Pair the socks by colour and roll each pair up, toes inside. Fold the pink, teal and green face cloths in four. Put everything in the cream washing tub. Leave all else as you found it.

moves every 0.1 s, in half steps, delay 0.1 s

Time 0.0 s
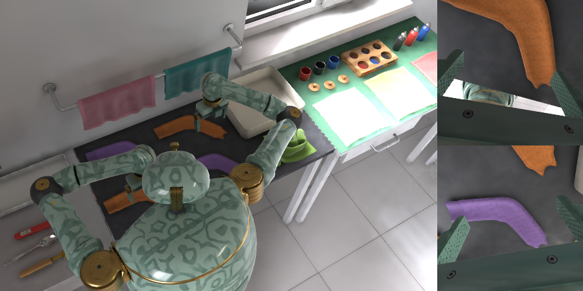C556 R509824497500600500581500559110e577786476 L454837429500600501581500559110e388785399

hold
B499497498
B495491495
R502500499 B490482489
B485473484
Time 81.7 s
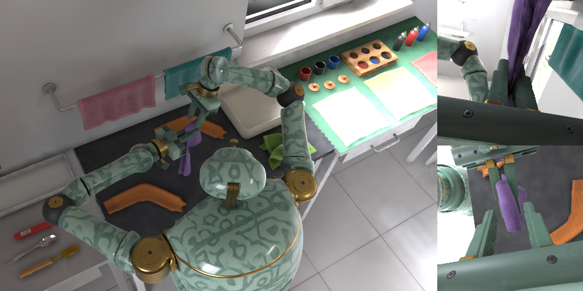C556 R493783466473594479439501580034e574763483 L496792468579505561439500579007e400785385

R493518494
R496510495
hold
hold
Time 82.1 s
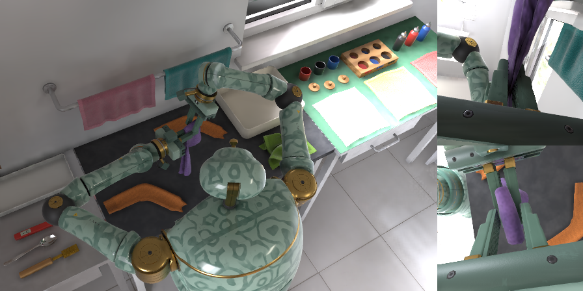C556 R492787464473594479439500580027e573766483 L496792468579505561439500579007e400785385

R502498499500500500489
hold
hold
hold
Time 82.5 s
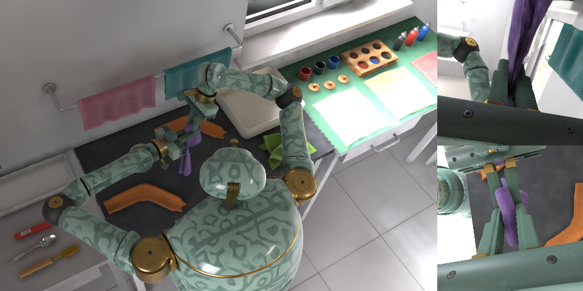C556 R492787464473594479439500580016e573766483 L496792468579505561439500579007e400785385

R500500500500500500492
hold
R500500500500500500497
hold
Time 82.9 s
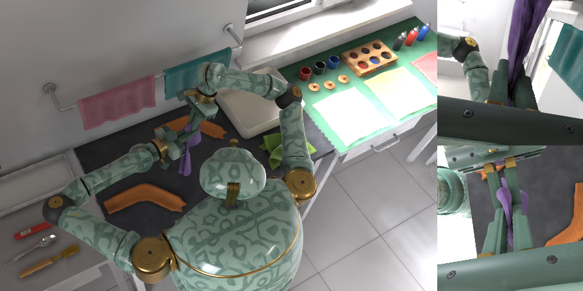C556 R492787464473594479439500579007e573766483 L496792468579505561439500579007e400785385

L501500497
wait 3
L501498497500500500525
hold
hold
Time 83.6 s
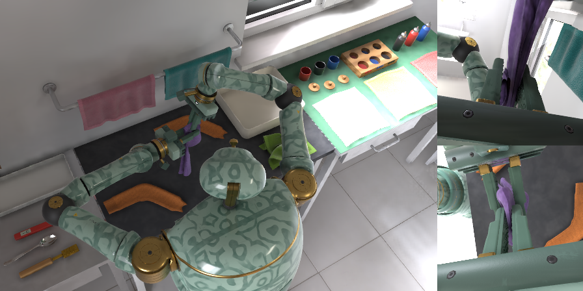C556 R492787464473594479439500579007e573766484 L496792468579505561439500579032e400785385

R501498497
hold
hold
hold
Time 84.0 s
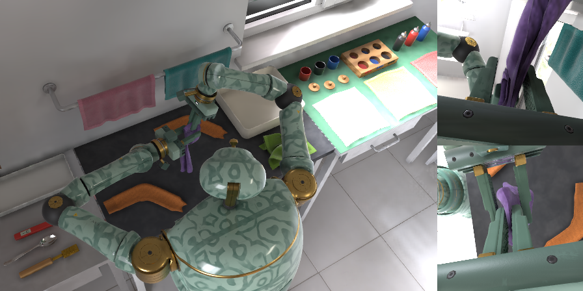C556 R492787464473594479439500580007e573766484 L496792467579505561439500579032e400785385

R508498505
R515496511
R524492519
R532492522
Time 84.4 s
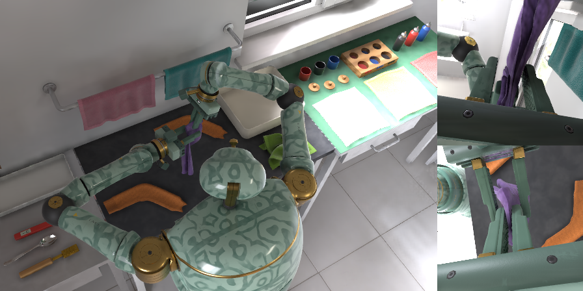C556 R494787466473594479439500579007e574766484 L496793467579505561439500579032e400785385

R536492527
R536492527
R534490528
R532488526
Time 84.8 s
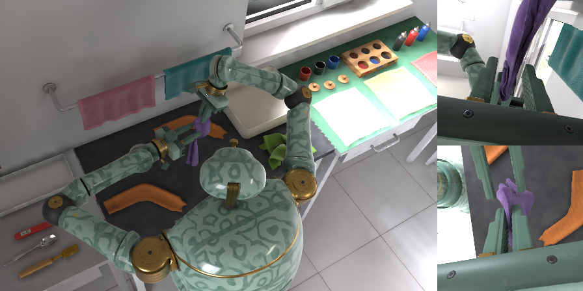C556 R501785472472594479439500580007e581766483 L496793467579505561439500579032e400785385

R520486529
R510482531502500499500
R494480530
R483480528
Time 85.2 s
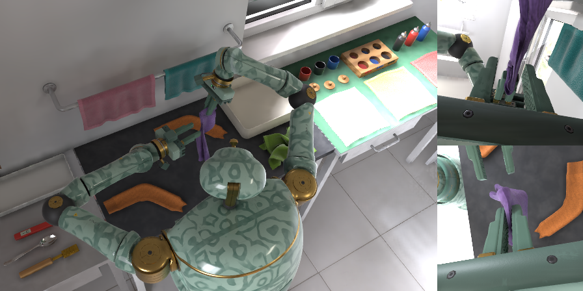C556 R505782478472594480439500580007e584765483 L496793468579505561439500579032e400785385

R472486521
R465490514
R462492502
R465494492
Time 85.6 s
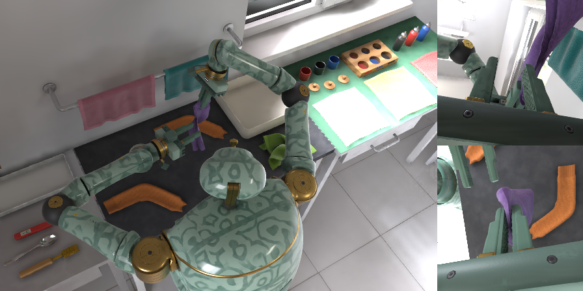C556 R498779482473594479439500579007e578763483 L496793468579505561439500579032e400785385

R468496482
R467496476e470502499
R467496474
R468496474
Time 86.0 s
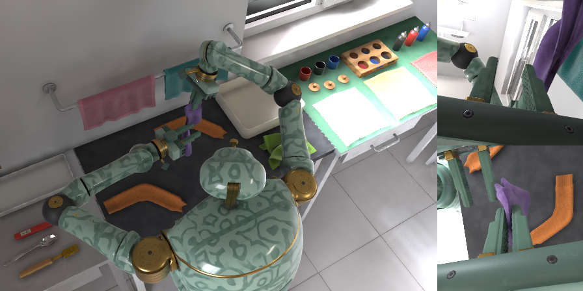C556 R491779479473594480439500580007e571762482 L496793468579505561439500579032e400785385

R477498473
R488498475
R501500474
R508500476
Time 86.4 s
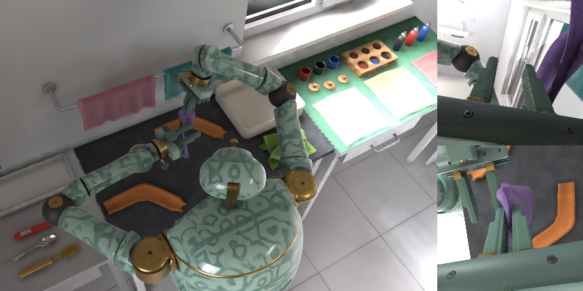C556 R487779473473594480439499580007e567761482 L496792467579505561439500579032e400785385

R512500480
R510500486498500501500
hold
hold
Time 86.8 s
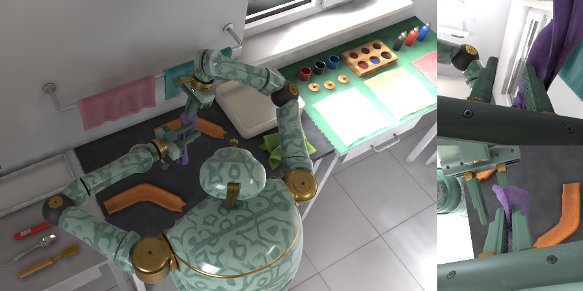C556 R489779470472594480440500580007e569761482 L496792467579505561439500579032e400785385

hold
hold
hold
hold
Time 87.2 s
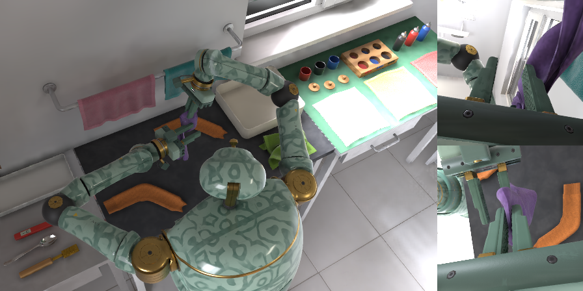C556 R489779470472594479440500580007e569761482 L496792467579505561439500579032e400785385

hold
hold
hold
hold
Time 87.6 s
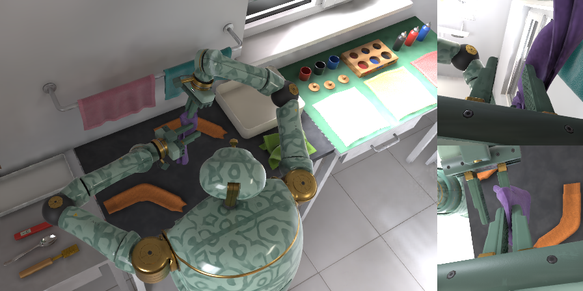C556 R489779470472594479440500580007e569761482 L496792467579505561439500579032e400785385

hold
hold
hold
hold
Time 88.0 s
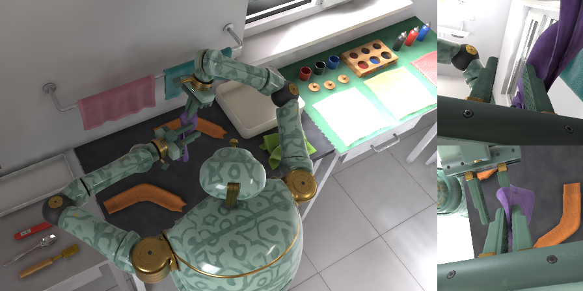C556 R489779470472594479440500580007e569761482 L496792467579505561439500579032e400785385

hold
hold
hold
hold
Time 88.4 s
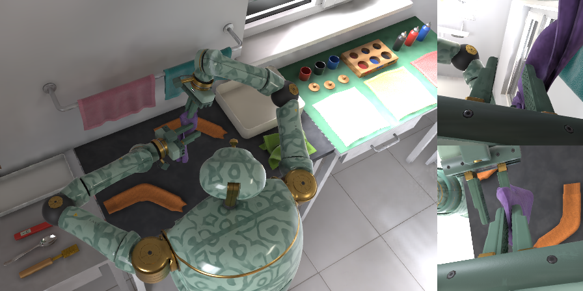C556 R489779470472594479440500580007e569761482 L496792467579505561439500579032e400785385

hold
hold
hold
hold
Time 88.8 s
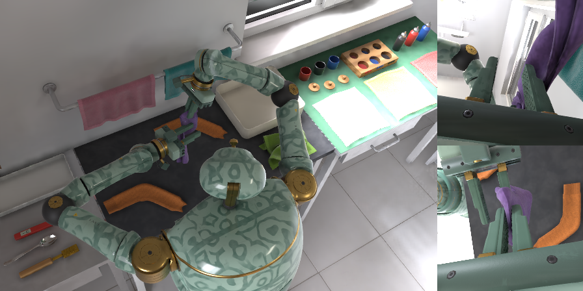C556 R489779470472594479440500580007e569761482 L496792467579505561439500579032e400785385

hold
hold
hold
hold
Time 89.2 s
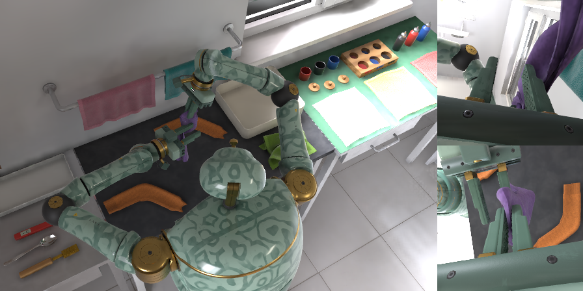C556 R489779470472594479440500580007e569761482 L496792467579505561439500579032e400785385

hold
hold
hold
R502498495
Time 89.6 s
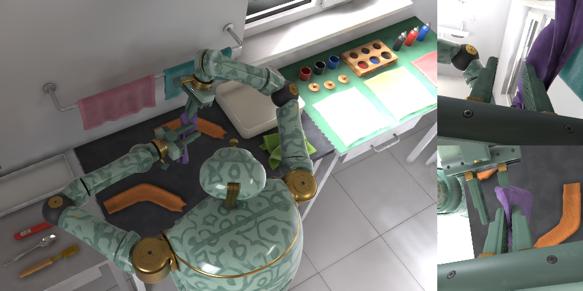C556 R489779470472594479440500580007e569761482 L496792467579505561439500579032e400785385

R505500492
R510500486
R511502485499500498500
R510504486
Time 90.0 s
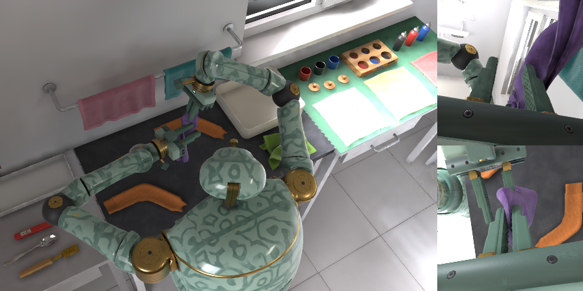C556 R490779468472594479440500580007e570761482 L496792467579505561439500579032e400785385

R508508488
R505512492
R504516494
R502518495
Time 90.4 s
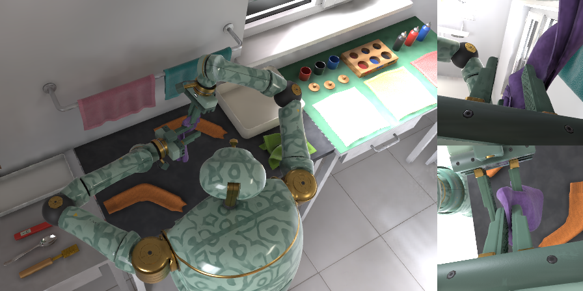C556 R491781466473594479440500580007e571762482 L496793467579505561439500579032e400785385

R502518495
R500518496
R500518496
R501514497
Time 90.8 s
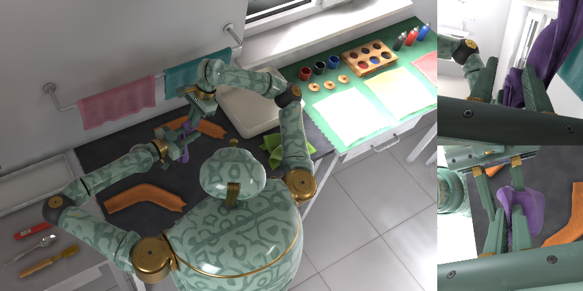C556 R491785465473594479440500580007e572765483 L496793467579505561439500579032e400785385

R501510497
hold
R501502497
hold
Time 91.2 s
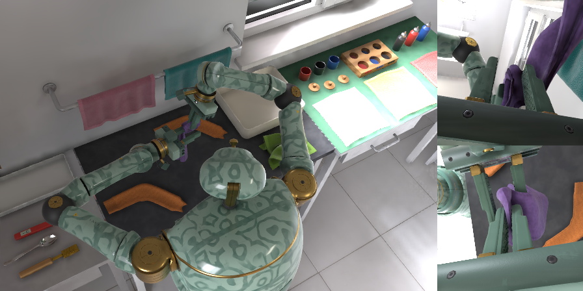C556 R491787465473594479439500580007e572766484 L496793467579505561439500579032e400785385

hold
hold
hold
hold
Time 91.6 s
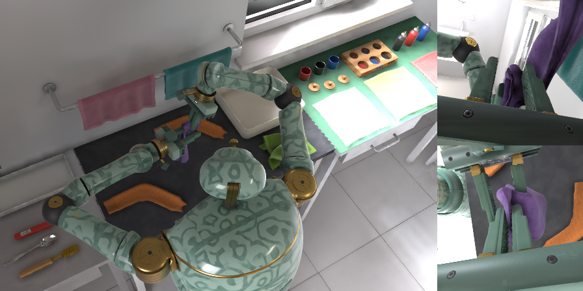C556 R491787465473594479439500580007e572767484 L496793467579505561439500579032e400785385

hold
hold
hold
R500492500
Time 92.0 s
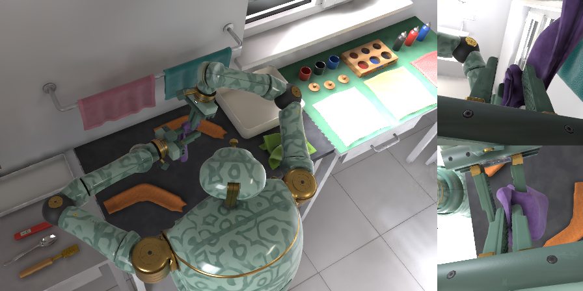C556 R491787465473594479439500580007e572767484 L496793467579505561439500579032e400785385

R501486502
R499478503
R500472504
R498472505
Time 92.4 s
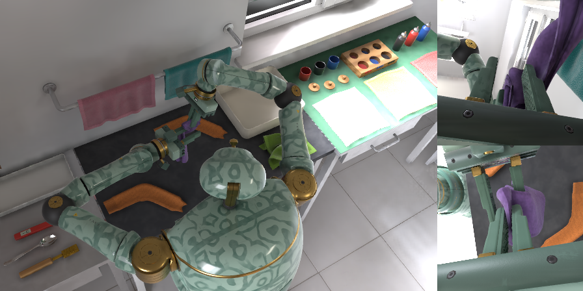C556 R491784466473594479440501580007e572765483 L496792468579505561439500579032e400785385

R496478506
R495486508
R493492509503500501500
R496502506
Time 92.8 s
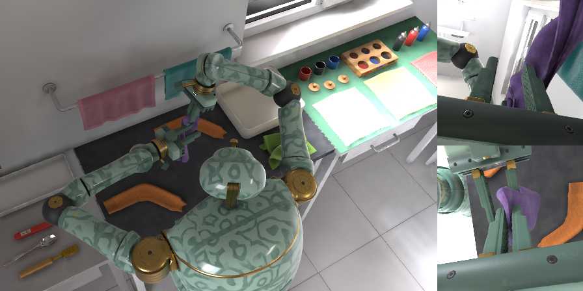C556 R490780468473594479439500580007e571762482 L496792467579505561439500579032e400785385

R499508503
R500512500
R499512498
R499510498
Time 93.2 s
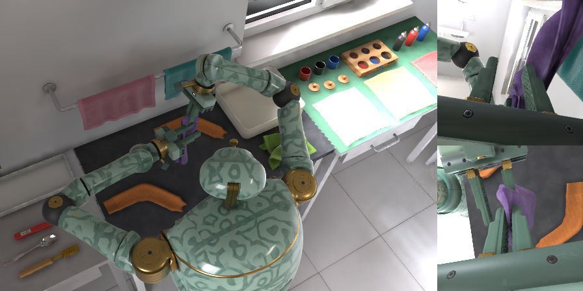C556 R490782468473594480439499580007e570763483 L496793468579505561439500579032e400785385

R501508497
hold
hold
hold
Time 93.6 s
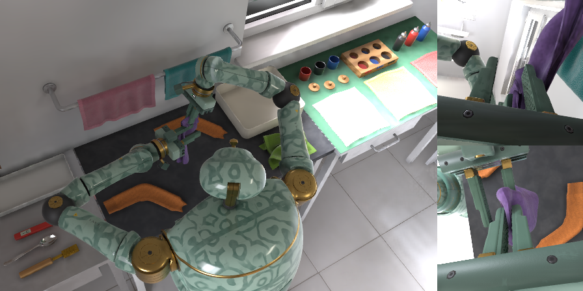C556 R490784468473594480439499580007e570764483 L496793468579505561439500579032e400785385

hold
hold
hold
hold
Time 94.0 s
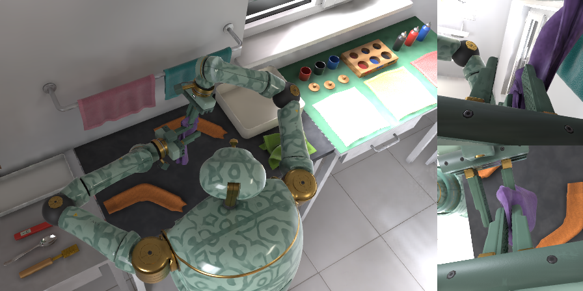C556 R490784468473594480439499580007e570764483 L496793467579505561439500579032e400785385

hold
hold
hold
hold
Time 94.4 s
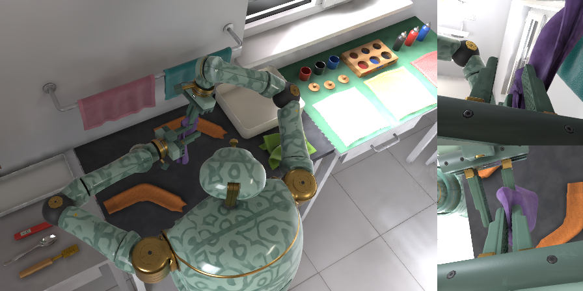C556 R490784468473594480439499580007e570764483 L496793467579505561439500579032e400785385

hold
hold
R499496503
R498494505
R498490511497498499500
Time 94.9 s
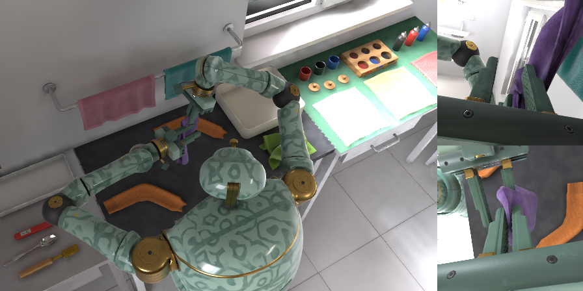C556 R490783468473594480440499580007e570764483 L496793467579505561439500579032e400785385

R499488515
R505488524
R515492528
R529498536
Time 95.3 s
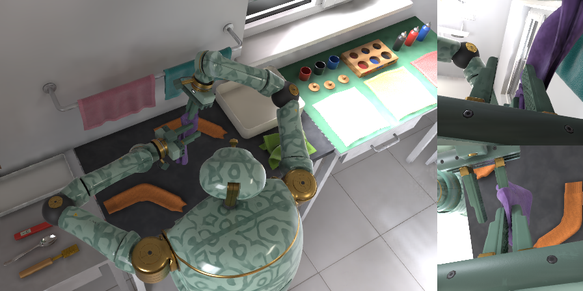C556 R490782472473594479439501579007e570763482 L496792467579505561439500579032e400785385

R539504541 L502500499
R546510542
R548514542500498500500
R540524538500494500500
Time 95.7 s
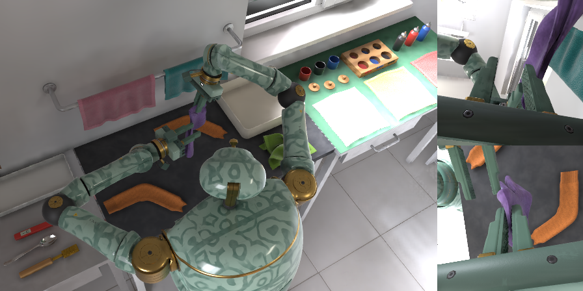C556 R497782480473594479439501579007e576764483 L496793468579505561439500579032e400785385

R530534538500492500500
R516544537500488500500
R509552535500484500500
R508558527500482500500e494546507
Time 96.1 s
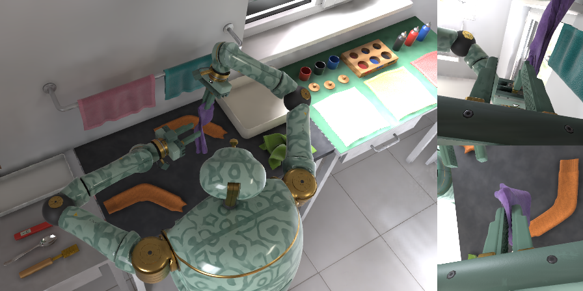C556 R503789488474594477434500575007e581770484 L496793468579505561439500579032e400785385

R510560520502482499500e498548505
R514560510502484499500
R521562498502488499500
R528562489500490500500
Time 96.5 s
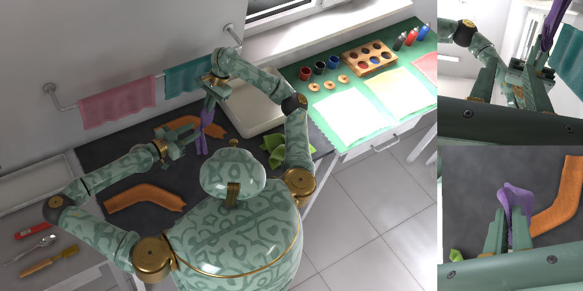C556 R505802493477594474425500566007e581780485 L496793468579505561439500579032e400785385

R533562481500490500500
R535562478500492500500
R536562478500492500500
R536562478500492500500
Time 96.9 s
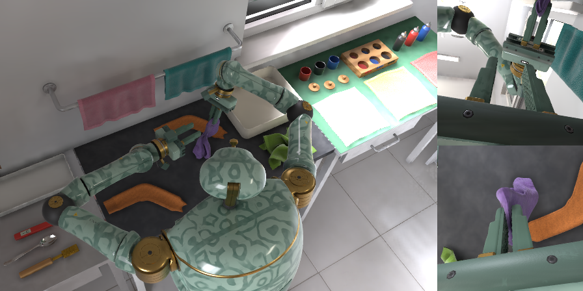C556 R512815490479594473421500561007e589789484 L496793468579505561439500579032e400785385

R536562478500492500500
R536560476499494498500
R536556478499494498500
R536550478500494500500
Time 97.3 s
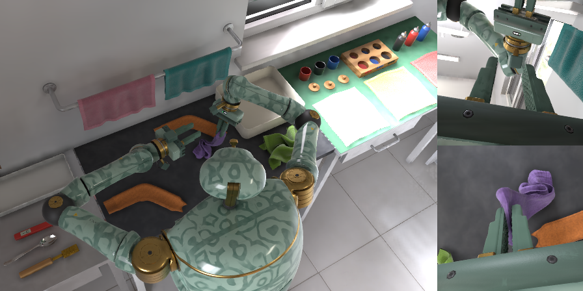C556 R519829485480594471418500557007e597797481 L496793468579505561439500579032e400785385

R538546477500496500500
R540540476
R542536475e542520475
R542534475
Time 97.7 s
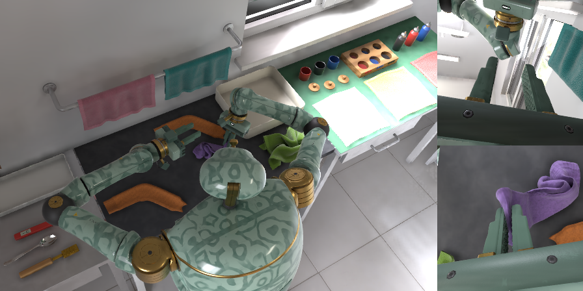C556 R527839481481594471417500555007e606802476 L496793468579505561439500579032e400785385

R542534475
R542532475
R540530476
R538530477
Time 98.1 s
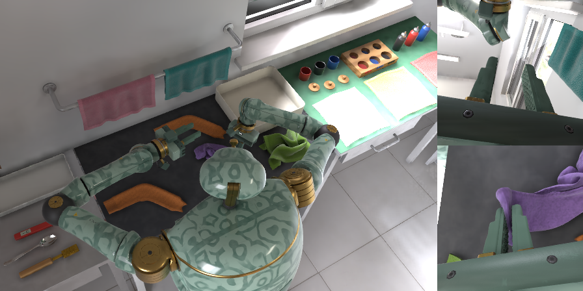C556 R536846475481594471417500555007e615805471 L496793468579505561439500579032e400785385

R535528480
R528522483
R522516485
R515510490
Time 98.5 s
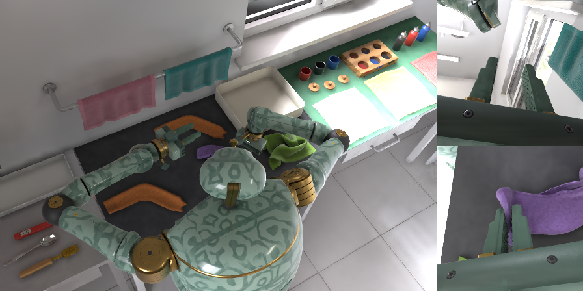C556 R543852471481594471417500555007e623804465 L496793467579505561439500579032e400785385

R510506492
R505504496
hold
hold
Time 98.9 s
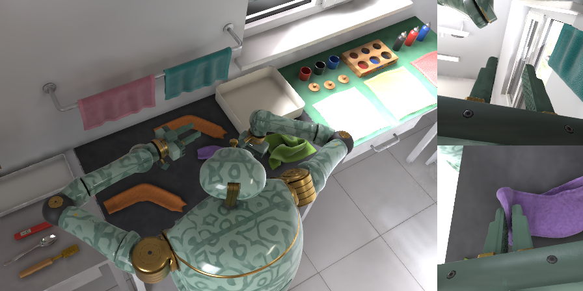C556 R545854470481594471417500555007e625804464 L496793468579505561439500579032e400785385

hold
R500498500496504495500
R500498500494510490500
R500498500489516487500
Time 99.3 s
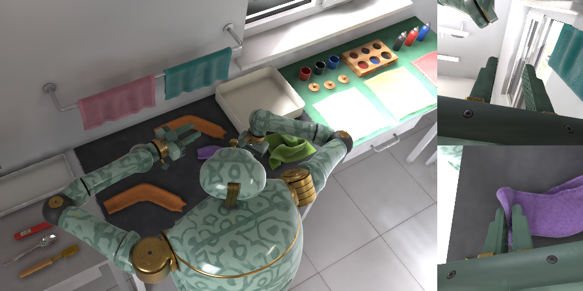C556 R545854470482594470418503557007e625804464 L496793467579505561439500579032e400785385

R501500497485522484500
R501500497484524480500
R499500498484526480500
R499500498485524482500
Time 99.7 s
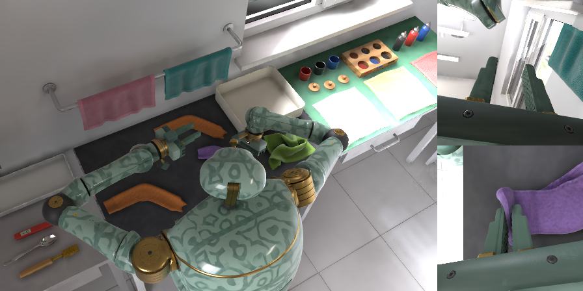C556 R545854470488592462429519568007e621804467 L496793468579505561439500579032e400785385

R500504500488520485500
R498510505492514490500
R496514506496510495500
R495516504500506500500
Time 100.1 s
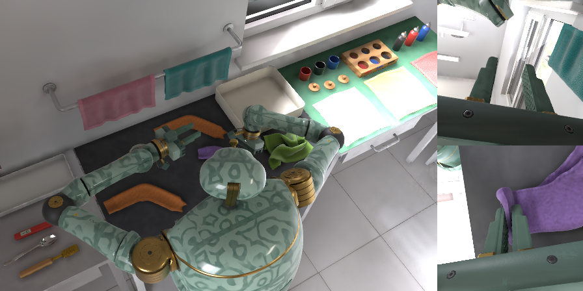C556 R544855470491590457441530575007e618805469 L496793468579505561439500579032e400785385

R499516503507504506500
R503514497515504511500
R507510491520504514500
R508508488524502517500
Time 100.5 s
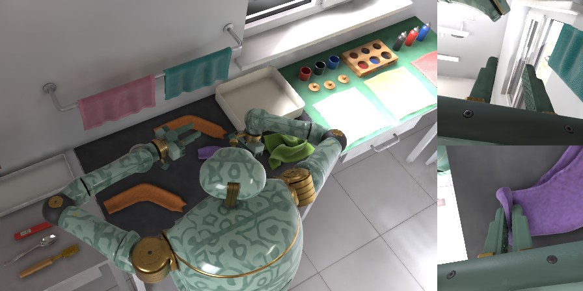C556 R544859471485592463442522578007e620806467 L496793468579505561439500579032e400785385

R506508489524500517500
R505506492521500516500
R504502494515500511500
R503500497509500507500
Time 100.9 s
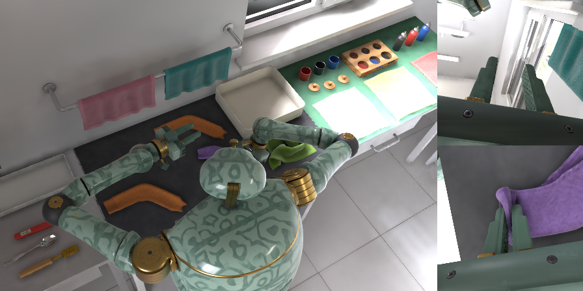C556 R546860469475594478441503581007e629802461 L496793467579505561439500579032e400785385

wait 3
R499500498
hold
hold
R500502500
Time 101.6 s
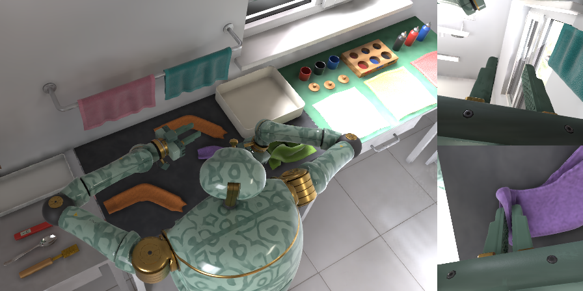C556 R546860468473594480441500581007e631801459 L496793468579505561439500579032e400785385

hold
hold
R501498497500500500505
R502498495
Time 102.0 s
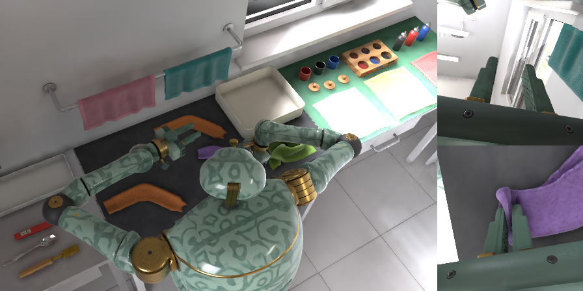C556 R546861468473594480441500581007e631801459 L496793468579505561439500579032e400785385

R504498494500502500508
R504500494
R504500494500500500506
R506500493
